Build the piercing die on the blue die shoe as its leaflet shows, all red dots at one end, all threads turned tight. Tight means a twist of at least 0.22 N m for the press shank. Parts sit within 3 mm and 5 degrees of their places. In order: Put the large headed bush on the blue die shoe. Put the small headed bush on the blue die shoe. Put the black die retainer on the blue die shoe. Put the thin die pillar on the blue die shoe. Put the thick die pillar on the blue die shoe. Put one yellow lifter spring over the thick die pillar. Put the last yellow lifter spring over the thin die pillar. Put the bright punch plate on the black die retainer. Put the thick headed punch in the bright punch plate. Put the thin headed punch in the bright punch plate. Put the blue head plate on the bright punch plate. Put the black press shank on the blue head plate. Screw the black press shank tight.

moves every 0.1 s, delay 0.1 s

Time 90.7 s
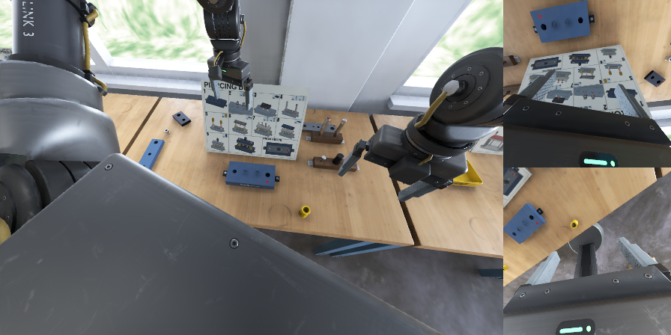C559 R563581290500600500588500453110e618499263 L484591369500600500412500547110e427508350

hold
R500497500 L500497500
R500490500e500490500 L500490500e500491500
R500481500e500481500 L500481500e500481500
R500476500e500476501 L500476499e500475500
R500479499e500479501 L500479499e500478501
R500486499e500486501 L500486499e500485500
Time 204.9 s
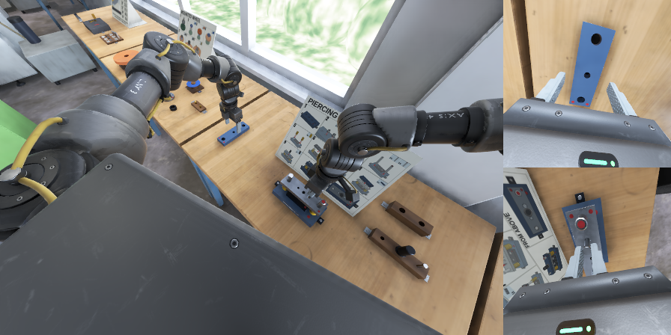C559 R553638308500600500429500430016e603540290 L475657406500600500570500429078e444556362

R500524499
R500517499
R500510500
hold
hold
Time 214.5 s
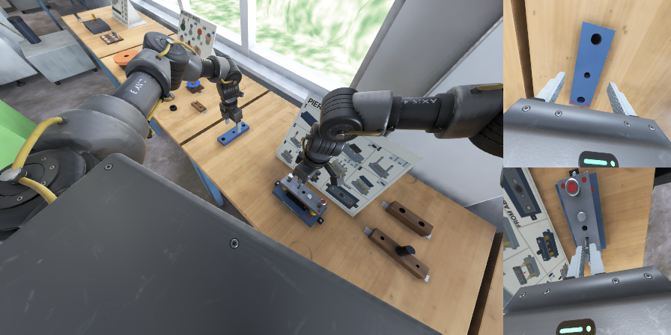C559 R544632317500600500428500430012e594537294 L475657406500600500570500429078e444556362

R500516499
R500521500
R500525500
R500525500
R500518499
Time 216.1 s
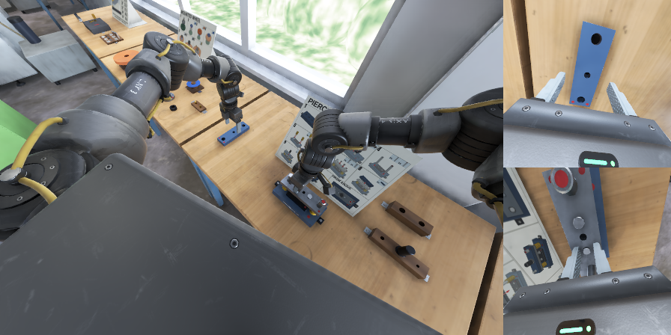C559 R544645316500600500428500430024e593547295 L475657406500600500570500429078e444556362

hold
R501501500
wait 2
R501492500e498489500 L500506500
R503482498500500500526e503482498 L500514500
R511470490 L500524499
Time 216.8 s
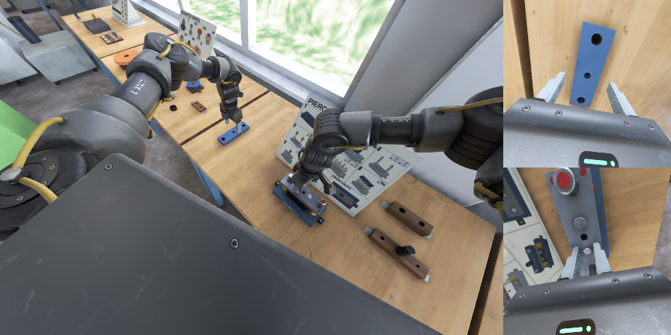C559 R545643316500600500428500430025e594544295 L475659406500600500570500429078e445558361

R521467480 L500528500
R534473469 L500525499
R542485461 L501517499500500500460
R546496457 L501508499500500500460
R548502456 L500503500500500500460
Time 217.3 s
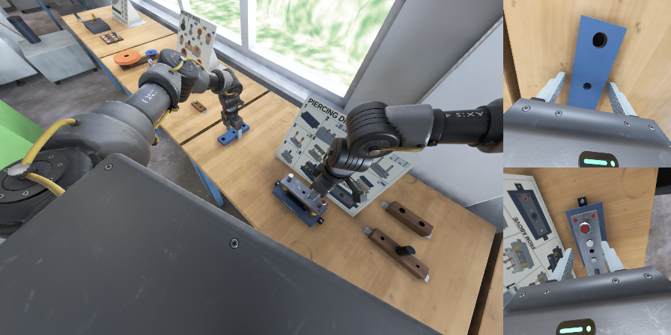C559 R560633303500600501428500430050e611536285 L475669406500600500570500429070e448565360

R549504457 L500500500500500500460
R550504458e547500458 L500499500500500500460
R552504461e546499453 L500499500500500500490
R554504464 L500499500500500500490
R556505468 L500499500500500500490
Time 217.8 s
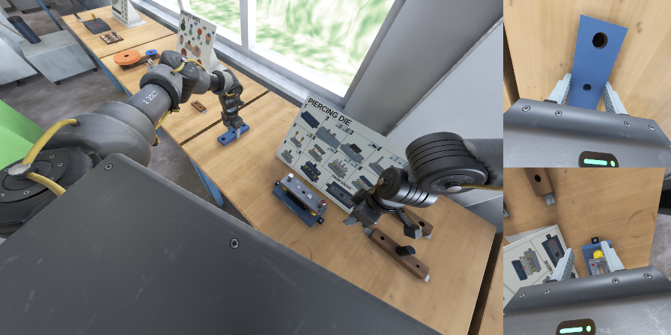C559 R584634284500600500428500430050e634536265 L475669406500600500570500429056e449565360

R557505470
R558505473
R558504476e527502439
R559505478
R556507479
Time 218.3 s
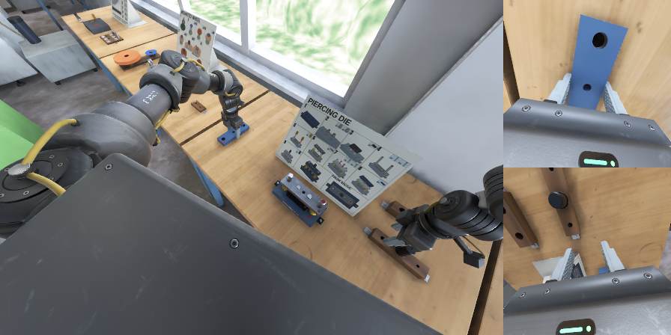C559 R612637272499600500428500430050e650539235 L475669406500600500570500429056e449566360

R550512480
R543516484500500499500
R529516490
R515513495
hold
